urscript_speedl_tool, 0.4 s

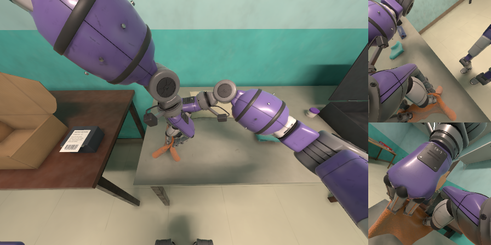R -48 361 311, -42 91 0, -91 -42 0, 4, tips 17 31 125, 22 51 126, 8 51 127, -12 47 122. L -35 362 225, -40 92 0, -92 -40 0, 3, tips 15 -31 125, 22 -49 125, 6 -49 125, -13 -48 122. Base. Head 0 49. Camera 520, 0 75 66, 100 0 0

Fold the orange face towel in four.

speedl(in_tool([0.001, -0.019, -0.007, -0.59, 0.00, -0.01]), a=5) # right
rq_move(255) # right
set_thumb([0.000, 0.000, 0.000]) # right
set_index([0.000, 0.000, 0.000]) # right
set_middle([0.000, 0.000, 0.000]) # right
set_ring([0.000, 0.000, 0.000]) # right
speedl(in_tool([0.001, -0.018, -0.007, -0.60, 0.00, 0.00]), a=5) # left
rq_move(255) # left
set_thumb([0.000, 0.000, 0.000]) # left
set_index([0.000, 0.000, 0.000]) # left
set_middle([0.000, 0.000, 0.000]) # left
set_ring([0.000, 0.000, 0.000]) # left
set_base([0.000, 0.000, 0.000])
set_head([0.00, 0.00])
